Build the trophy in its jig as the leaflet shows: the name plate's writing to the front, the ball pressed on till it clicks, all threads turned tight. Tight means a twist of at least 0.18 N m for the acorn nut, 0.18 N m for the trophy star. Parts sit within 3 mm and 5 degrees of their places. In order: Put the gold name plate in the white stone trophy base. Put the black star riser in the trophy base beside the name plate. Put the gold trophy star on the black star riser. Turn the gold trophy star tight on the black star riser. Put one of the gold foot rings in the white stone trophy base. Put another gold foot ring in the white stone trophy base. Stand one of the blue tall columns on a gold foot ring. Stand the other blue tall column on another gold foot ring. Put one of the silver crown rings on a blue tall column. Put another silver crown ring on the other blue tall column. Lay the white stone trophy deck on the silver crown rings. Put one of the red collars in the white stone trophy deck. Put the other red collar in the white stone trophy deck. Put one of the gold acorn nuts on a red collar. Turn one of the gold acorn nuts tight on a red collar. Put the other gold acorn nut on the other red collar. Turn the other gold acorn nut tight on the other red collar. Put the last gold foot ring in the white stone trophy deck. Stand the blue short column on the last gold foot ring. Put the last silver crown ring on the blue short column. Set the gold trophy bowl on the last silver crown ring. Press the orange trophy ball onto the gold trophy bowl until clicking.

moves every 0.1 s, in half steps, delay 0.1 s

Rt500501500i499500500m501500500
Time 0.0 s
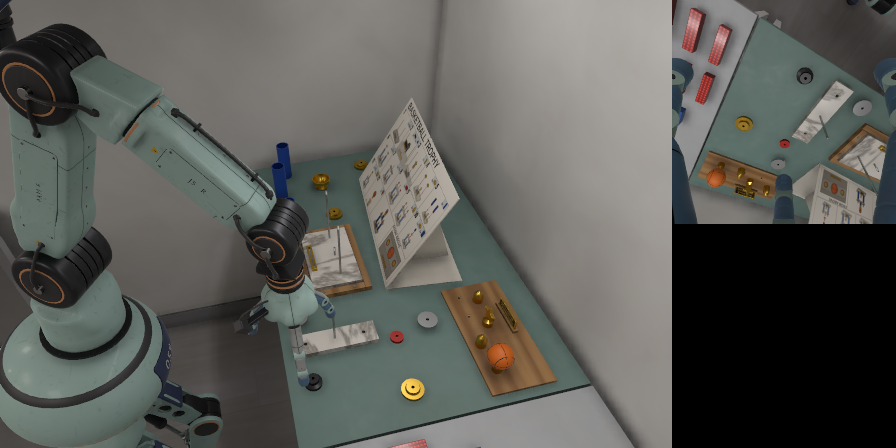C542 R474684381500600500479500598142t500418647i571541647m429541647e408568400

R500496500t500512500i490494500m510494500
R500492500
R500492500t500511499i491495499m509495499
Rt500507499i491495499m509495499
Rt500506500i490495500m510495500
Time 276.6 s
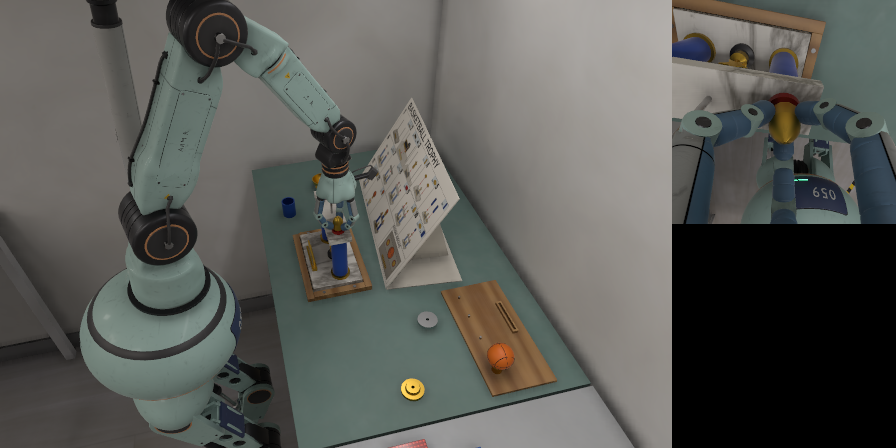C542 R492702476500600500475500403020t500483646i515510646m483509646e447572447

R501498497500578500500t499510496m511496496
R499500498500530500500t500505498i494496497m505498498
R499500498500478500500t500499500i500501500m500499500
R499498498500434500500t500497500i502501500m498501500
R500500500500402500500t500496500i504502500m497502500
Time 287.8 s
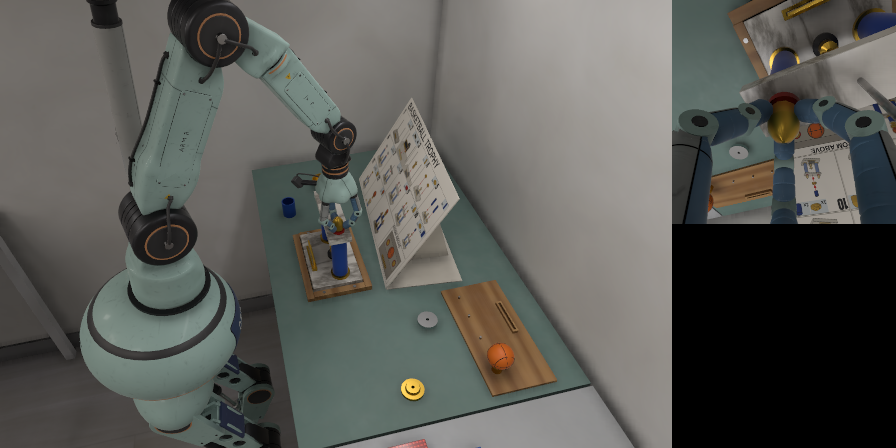C542 R492703476499600500572501569021t500481646i516509646m485509646e447572447

R498498501500616500500
R498498501500618500500
R500498500499616498500
R500498500499616498500
R498498501500618500500
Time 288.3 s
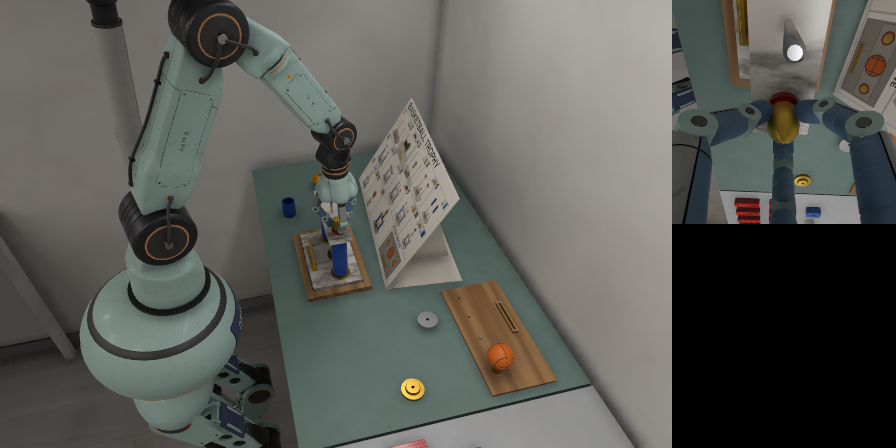C542 R492703476499600499594500465021t500481646i515509646m484508646e447572447

R500498500502616499500
R500498500500616500500
R498498501500616500500
R498498501500618500500
R500498500499618498500
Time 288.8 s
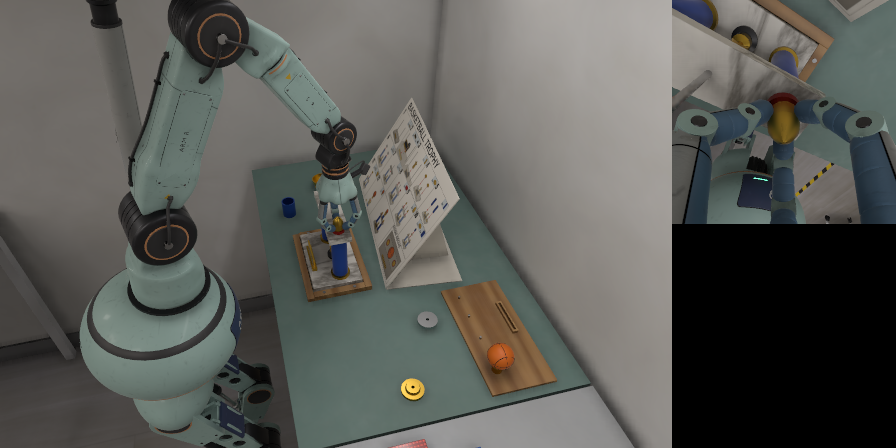C542 R492703476499600500509500400021t500482646i516509646m484509646e447572447

R500498500499602498500
R500498500500578500500i491494495m510495495
R500498500500532500500t500504499i495497498m505497498
R500498500500480500500t500499500i500501500m499500500
R500498500500434500500t500497500i502501500m498501500
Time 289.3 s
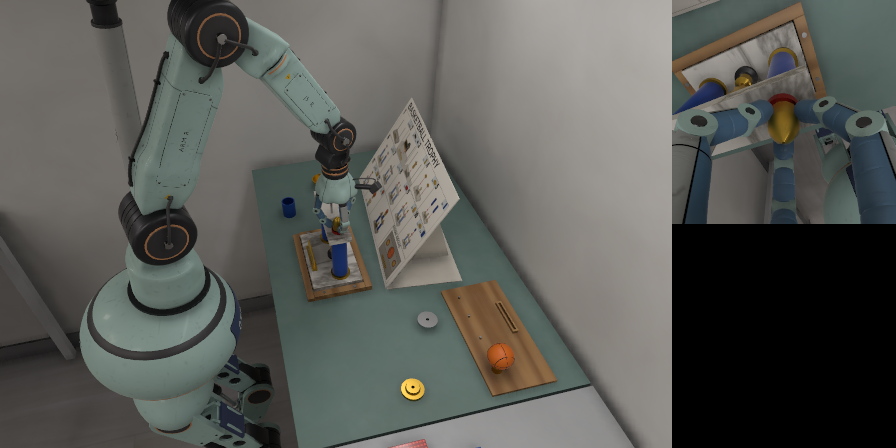C542 R492703476500600500437499423021t500481646i516509646m484509646e447572447

R500498500500402500500i502501500m498502500
R500500500500388500500
R500500500500384500500
R500500500500384500500i502500500m499501500
R500500500500382500500t500499500i502501500
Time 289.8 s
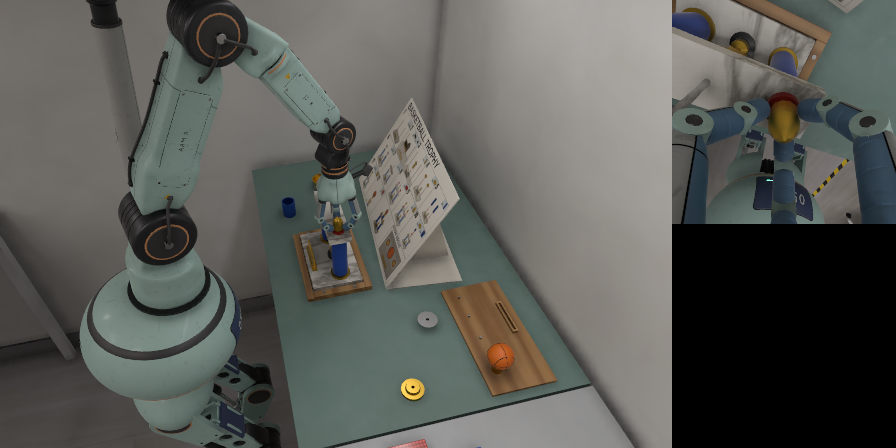C542 R492703476500600500520500402027t500478646i518511646m482510646e447572447

R500500500500382500500m498501500
R500500500501382502500
R500500500499380503500t500499500
R500502500500382500500t500499500
R500502500500382500500t500499501
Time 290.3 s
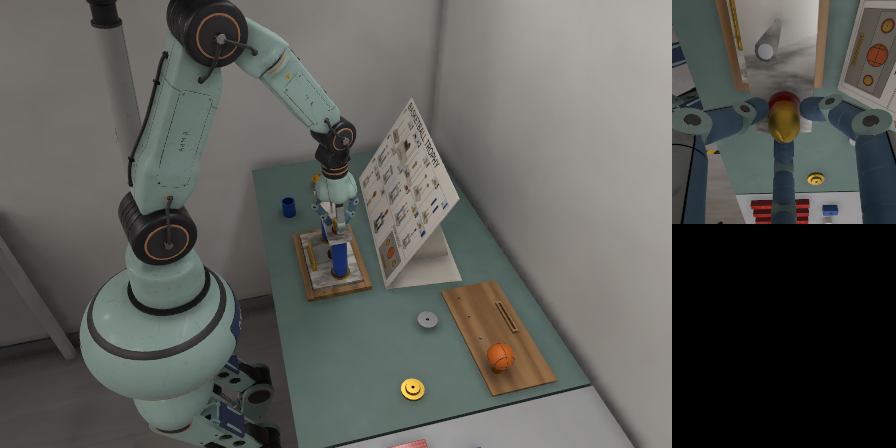C542 R492703476499600500597501475030t500477646i520512646m480511646e447572447

R500500500500382500500
R500500500500382500500
R500500500500382500500
R500500500500384500500
R500500500500384500500
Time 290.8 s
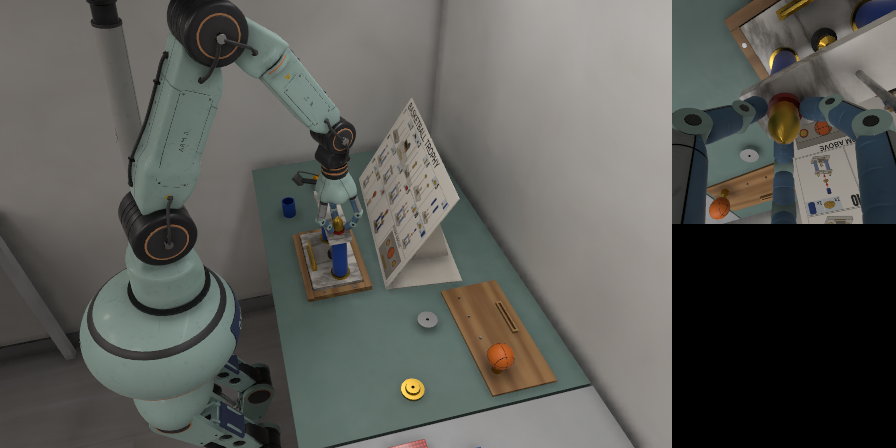C542 R492703476500600500564500577031t500476647i520512646m480512646e447572447

R500500500500382500500
R500500500500382500500
R500500500500382500500
R500500500500382500500
R500500500500382500500
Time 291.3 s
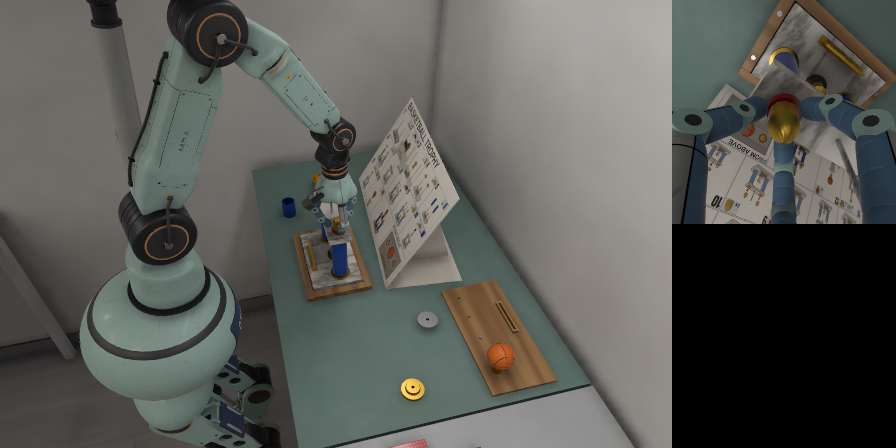C542 R492703476500600500459500591031t500476647i520512646m480512646e447572447

R500500500500384500500
R500500500500380500500
R500500500500384500500t500502500i500499500
R500500500500398500500t500505500i496498500m504498500
R500500500500422500500t500505500
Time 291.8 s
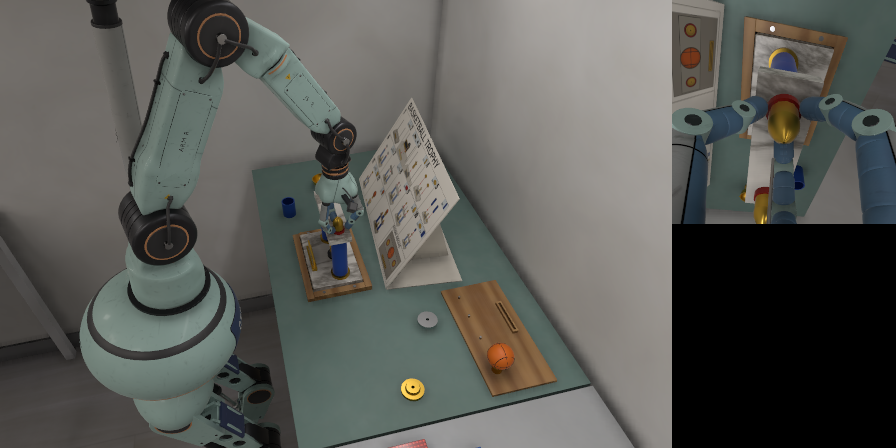C542 R492703476499600500400499502031t500477647i520512646m480512646e447572447

R500500500500452500500t500505500i496498500
R500500500500480500500t500501500i500499500m501500500
Rt500504498i496497498m504498498
Rt500508496i491494495m509495495
Rt500510495i488493494m512493494
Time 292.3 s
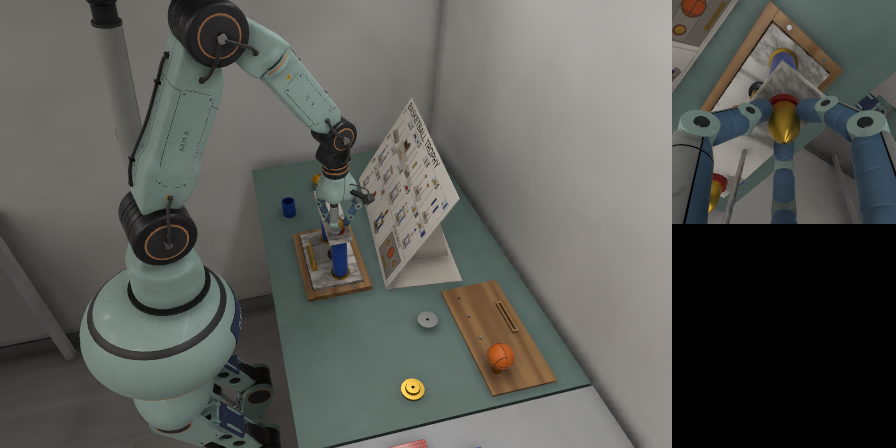C542 R492703476499600500407499463023t500481647i517510646m483510646e447572447

R500500500500516500500m511494495
R500500500500540500500m510494495
R500500500500570500500
R498498501499598498500
R498498501499612498500
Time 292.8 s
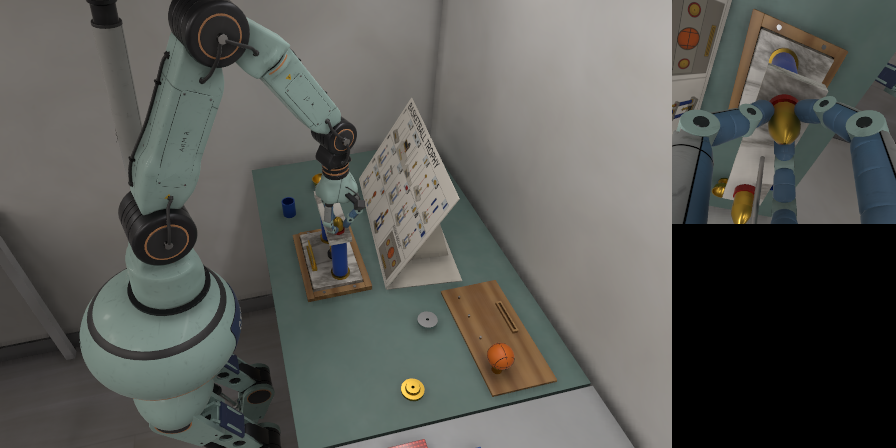C542 R492703476499600500400499503021t500482646i516509646m484510645e447572447

R500500500500616500500
R500500500500616500500
R500498500500618500500
R500498500500618500500
R500500500500618500500
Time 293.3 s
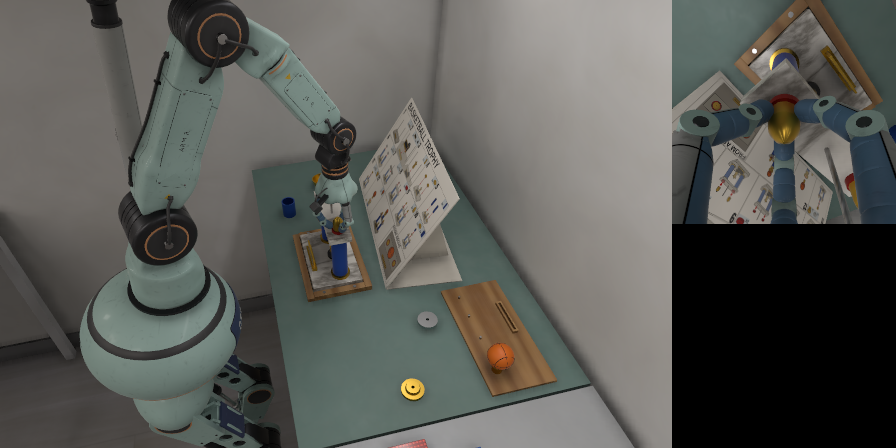C542 R492703476500600500458500591021t500482646i516509646m484509645e447572447

R500500500500618500500
R500498500500616500500
R500498500500616500500
R500498500500618500500
R500498500500618500500i488495494m509493495
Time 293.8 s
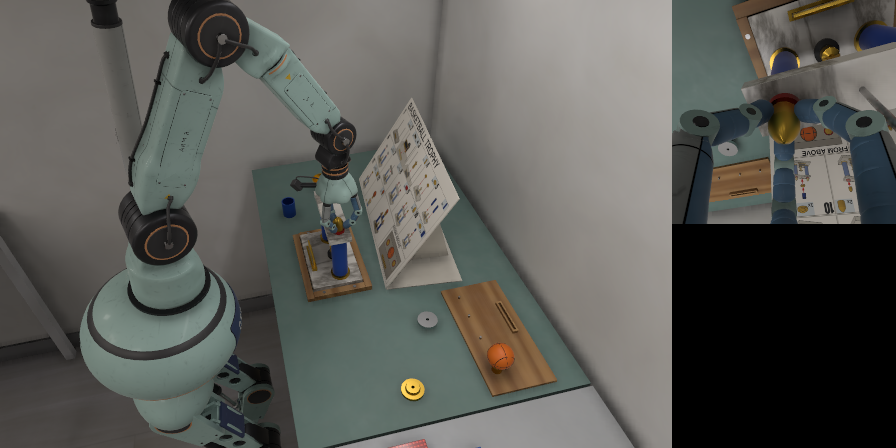C542 R492703476499600500564501577021t500482646i516509646m484509645e447572447

R500498500500618500500
R500498500500616500500
R500498500500616500500
R500498500499620498500
R500498500499618498500
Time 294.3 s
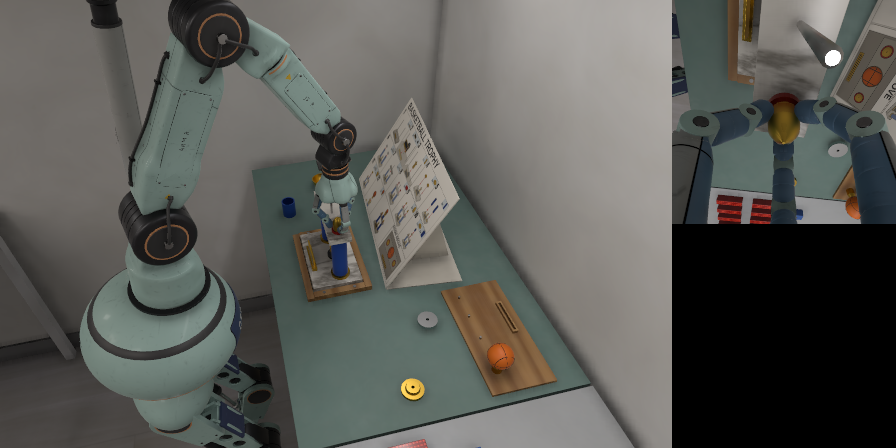C542 R492703476499600500597501476021t500482646i516509646m484509645e447572447

R500498500500618500500
R500498500500620500500
R500498500500616500500
R500498500500616500500
R500498500499618498500
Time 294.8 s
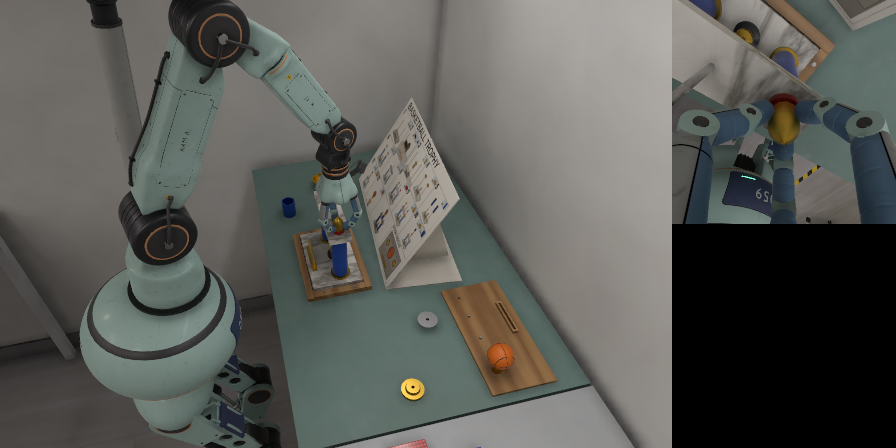C542 R492703476499600500521500402021t500482646i515510646m484509645e447572447

R500498500499618498500
R500498500500602500500
R500498500500580500500i490495495m509495495
R498498501500534500500t500504498i495497498m504497498
R498498501500478500500t500499500i501500500m499500500
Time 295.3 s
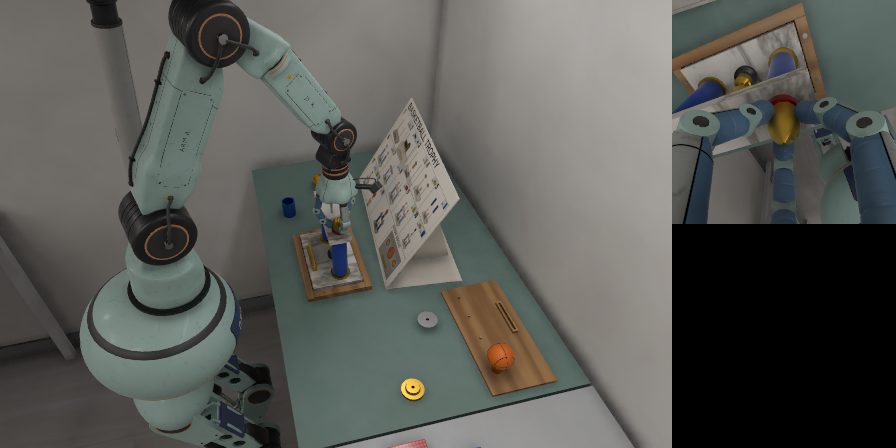C542 R492703476499600500436499423021t500482646i515510646m484509645e448572447

R500498500500434500500t500497500i502501500m498501500
R500498500500402500500t500497500i502501500m498502500
R500500500500386500500
R500500500500384500500
R499500498500384500500t500499500i501500500
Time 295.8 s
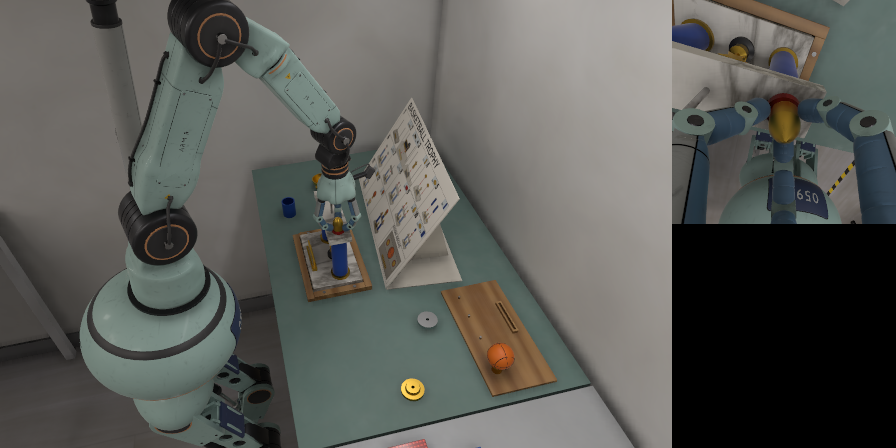C542 R492703476500600499510499400027t500479646i518511646m481510646e447572447

R499500498501384502500t500498500i502500500
R500500500501384502500m499501500
R501502502500384500500m499501501
R500502500500380500500
R500500500500382500500
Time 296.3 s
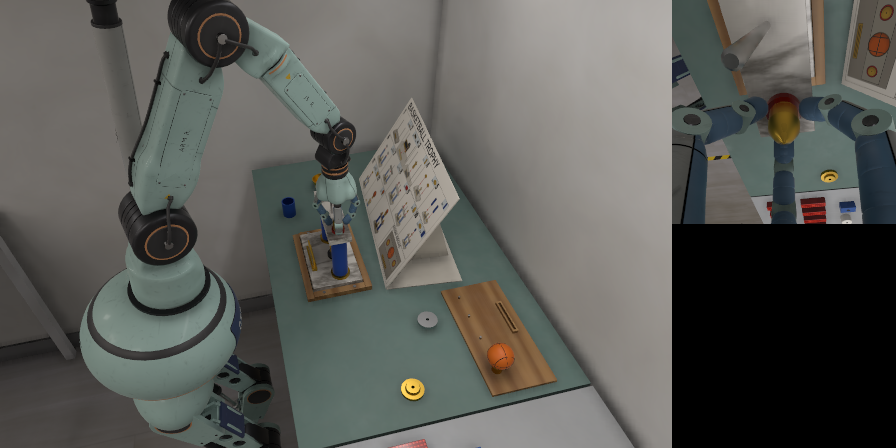C542 R492703476500600499594500466030t500477646i520511646m480511646e447572447

R500500500500384500500
R500500500500384500500
R500500500500384500500
R500500500500382500500
R500500500498382501500
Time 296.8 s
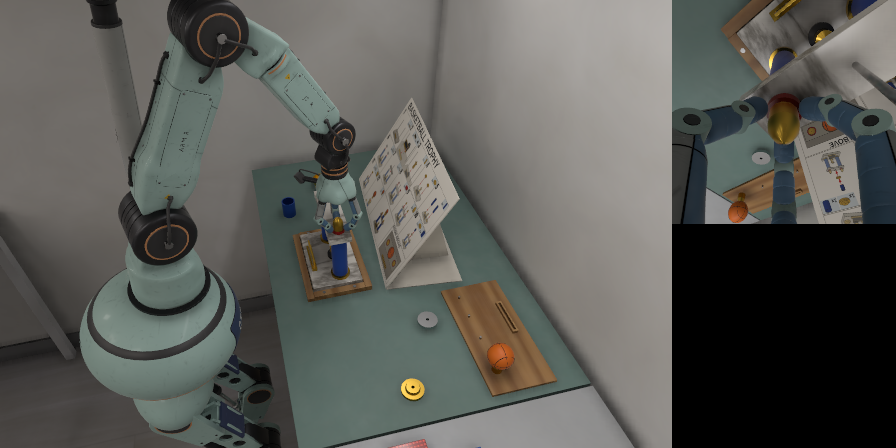C542 R492703476500600500573500569030t500477646i520511646m480512647e447572447

R500500500498382501500
R500500500500382500500
R500500500500382500500
R500500500500382500500
R500500500500382500500
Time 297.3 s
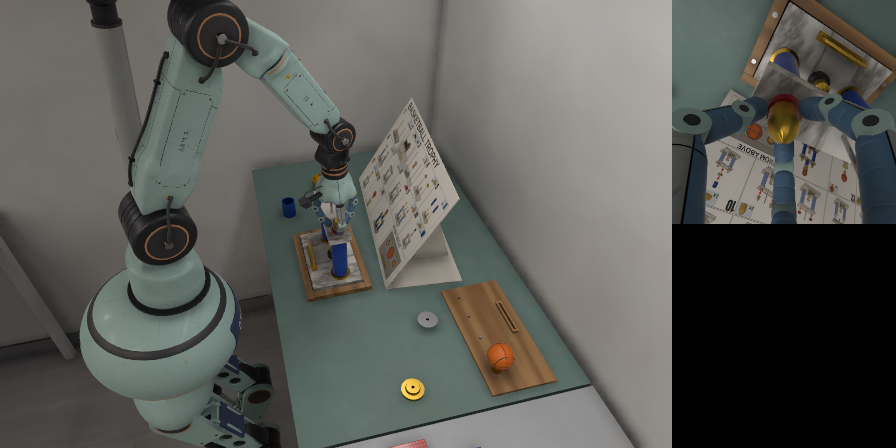C542 R492703476500600500469500595030t500477646i520511646m480512647e447572447

R500500500500384500500
R500500500500384500500
R500500500500382500500
R500500500500382500500
R500500500500398500500
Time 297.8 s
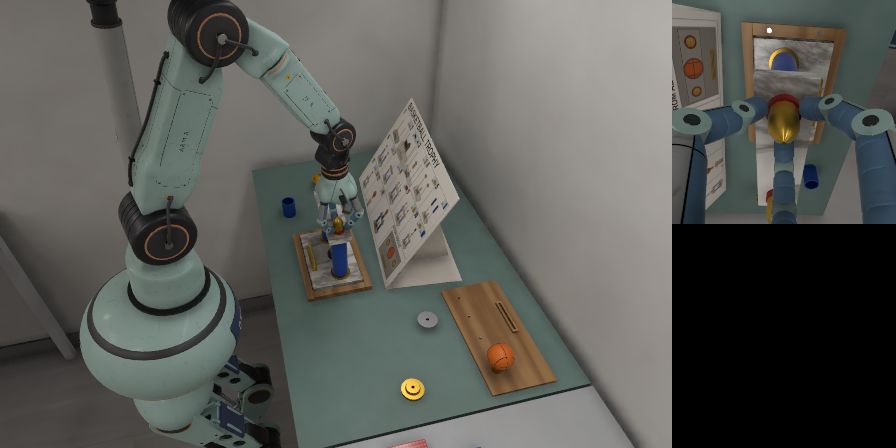C542 R492703476500600500401500513030t500477646i520511646m480512647e447572447

R500500500500422500500
R500500500500452500500
R500500500500480500500
hold
hold
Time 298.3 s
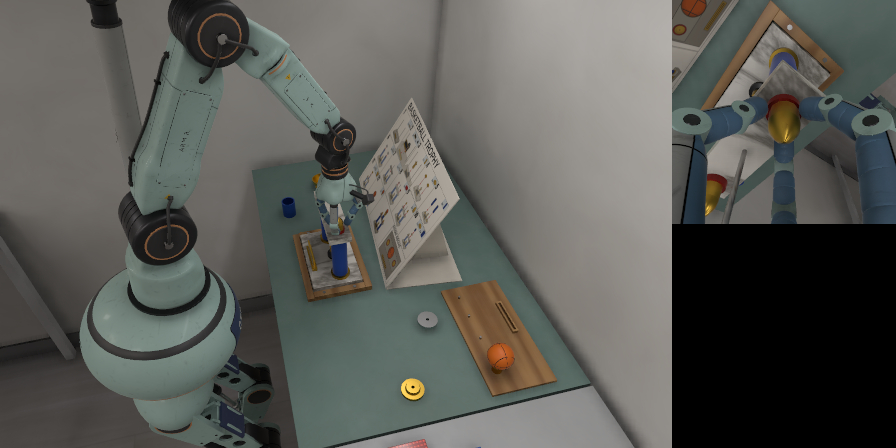C542 R492703476500600500407500463030t500477646i520511646m480512647e447572447

Rt500502500m501499500
Rt500506498i493496497m508495496
Rt500503500i497499500m503498500
Rt500507497i490494496m510494495
Rt500514494i482489490m519490490
Rt500520489i475485482m526485482
Rt500518491i477487485m523487485
Rt500516491i478488486m521488486
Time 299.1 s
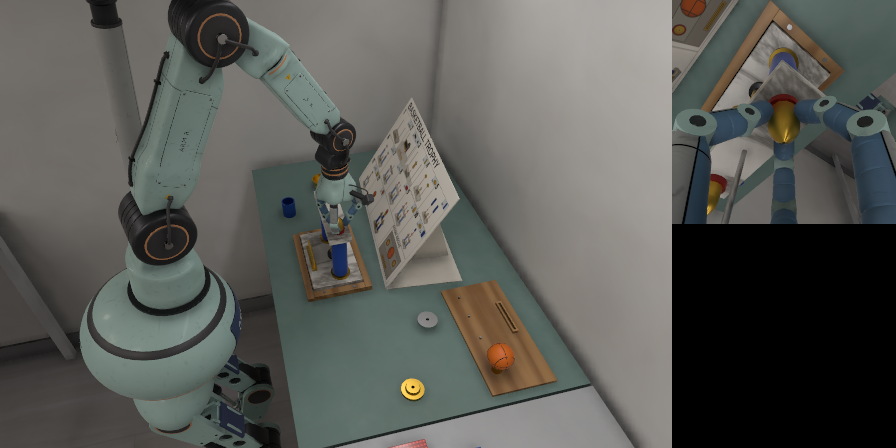C542 R492703476500600500407500464019t500482645i516508645m485508645e447572447

R500500500500510500500t500515492i479489487m520488487
R500500500500548500500t500514493i480489488m519489488
R500500500500584500500i480490488
R500500500500598500500
R500500500500602500500
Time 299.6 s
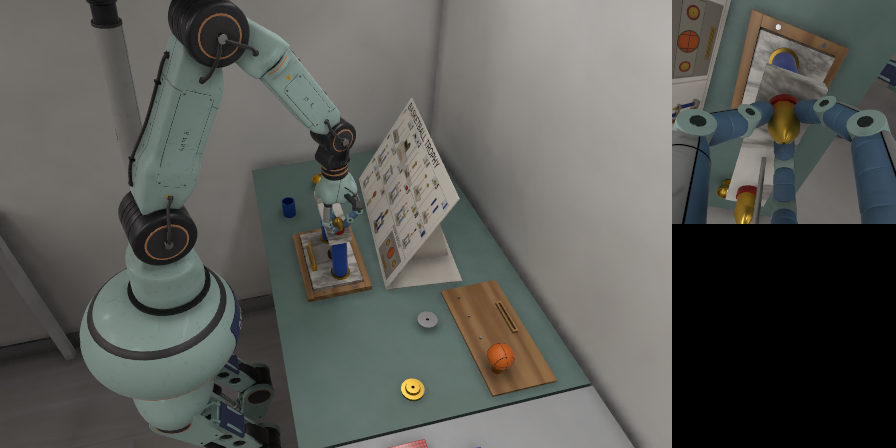C542 R492703476500600500400500507019t500482645i516509645m485509645e447572447

R500500500500600500500
R500500500498602501500
R500500500498600501500
R500500500500600500500
R499500498500602500500
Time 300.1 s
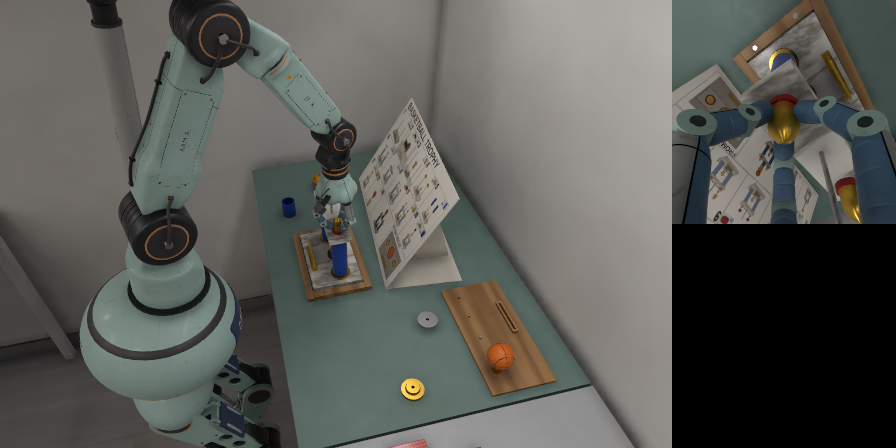C542 R492703476499600499448500585019t500482645i516509645m485508645e448572447

R499500498500598500500t500516492i478488486m521487486
R500500500500584500500t500518491i476487484m523486484
R500500500500570500500t500518490m524486483
R499500498500564500500
R499500498500564500500
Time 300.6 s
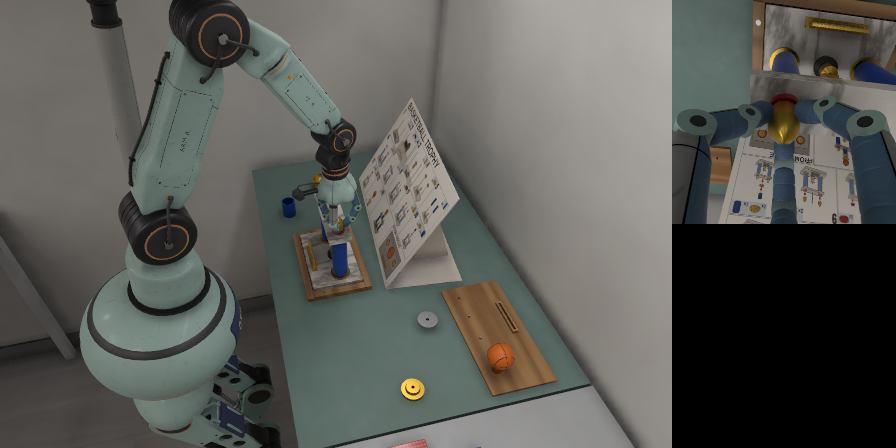C542 R492703476500600500526500597019t500482645i516508645m485509645e448572447

R498498501500564500500i475487483
R498498501500564500500
R500500500500564500500
R500500500500564500500
R498498501500564500500m522484484
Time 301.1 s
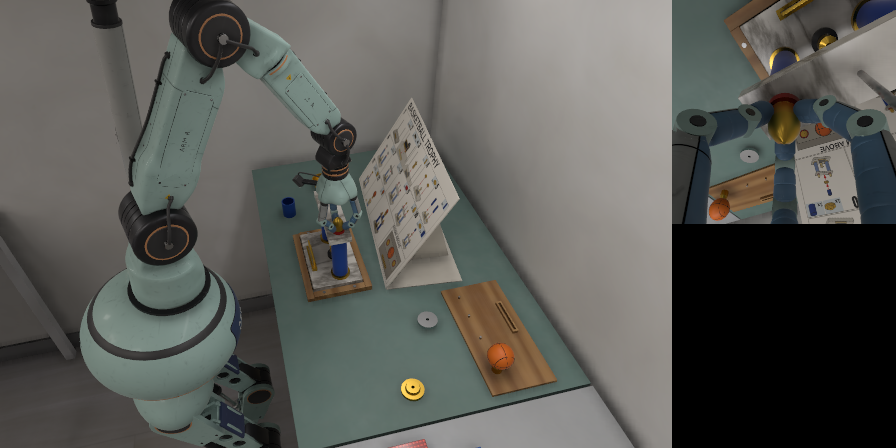C542 R492703476500600500576501565019t500482645i516508645m486509645e448572447

R498498501500564500500
R500500500500564500500i474489484
R500498500500562500500
R500498500500564500500
R500500500500564500500
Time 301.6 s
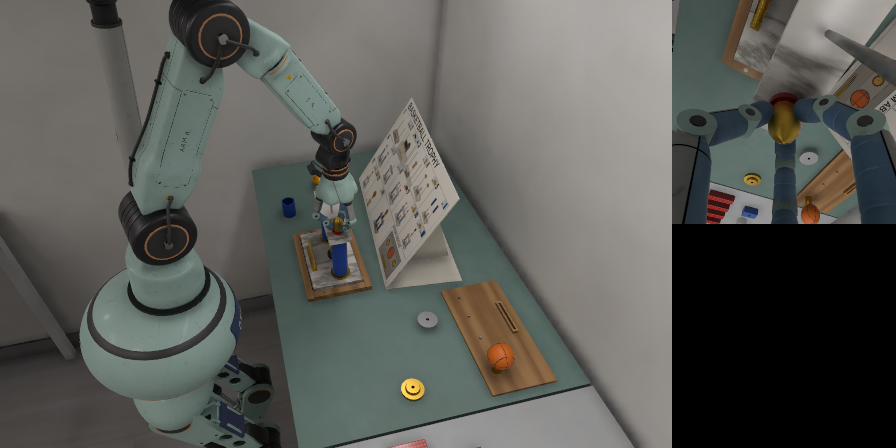C542 R492703476499600500599501511019t500482645i516508645m486509645e448572447

R500498500500564500500
R501498502500560500500i473490483m521483484
R501500502500544500500
R501498502500530500500
R501498502500524500500
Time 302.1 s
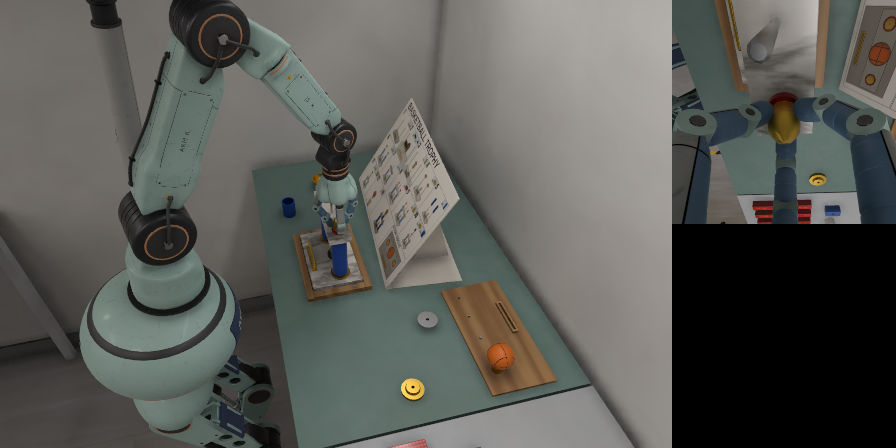C542 R492703476499600500592501461019t500482645i517507645m487510644e448572447

R501498502499522498500i472491483m520481484
R501498502499522498500
R501498502500522500500
R501498502500522500500i471492483
R500500500500500500500
